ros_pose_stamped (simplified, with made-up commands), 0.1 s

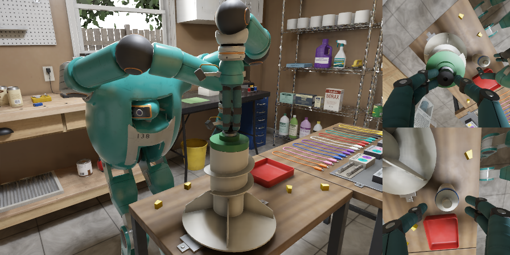R 407 135 124, -1 0 -100, -100 0 1, 72, tips 0 -45 145, 12 44 146, -12 44 146. L 552 13 289, -1 1 -100, -78 62 1, 27, tips 0 22 145, 12 -22 146, -12 -22 146. Base. Camera 993 -393 459, -80 53 -29, 56 83 -3
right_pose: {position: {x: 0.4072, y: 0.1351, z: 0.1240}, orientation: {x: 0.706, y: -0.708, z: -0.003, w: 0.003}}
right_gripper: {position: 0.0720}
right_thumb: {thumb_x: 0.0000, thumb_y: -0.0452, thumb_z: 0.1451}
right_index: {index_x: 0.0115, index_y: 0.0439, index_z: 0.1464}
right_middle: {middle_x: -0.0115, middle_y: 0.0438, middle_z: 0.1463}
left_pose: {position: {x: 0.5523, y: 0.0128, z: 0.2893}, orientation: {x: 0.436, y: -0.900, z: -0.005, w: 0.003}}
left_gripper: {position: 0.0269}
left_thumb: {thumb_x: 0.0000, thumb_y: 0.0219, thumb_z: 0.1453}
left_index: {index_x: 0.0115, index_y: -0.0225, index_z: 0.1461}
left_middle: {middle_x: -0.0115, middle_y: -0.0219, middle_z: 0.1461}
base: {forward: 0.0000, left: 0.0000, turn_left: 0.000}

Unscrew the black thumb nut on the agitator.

right_pose: {position: {x: 0.4071, y: 0.1348, z: 0.1245}, orientation: {x: 0.706, y: -0.708, z: -0.003, w: 0.003}}
right_gripper: {position: 0.0726}
right_thumb: {thumb_x: 0.0000, thumb_y: -0.0457, thumb_z: 0.1450}
right_index: {index_x: 0.0115, index_y: 0.0448, index_z: 0.1464}
right_middle: {middle_x: -0.0115, middle_y: 0.0440, middle_z: 0.1463}
left_pose: {position: {x: 0.5522, y: 0.0114, z: 0.2893}, orientation: {x: 0.647, y: -0.762, z: -0.005, w: 0.000}}
left_gripper: {position: 0.0074}
left_thumb: {thumb_x: 0.0000, thumb_y: -0.0031, thumb_z: 0.1333}
left_index: {index_x: 0.0115, index_y: -0.0035, index_z: 0.1391}
left_middle: {middle_x: -0.0115, middle_y: -0.0029, middle_z: 0.1391}
base: {forward: 0.0000, left: -0.0001, turn_left: 0.000}
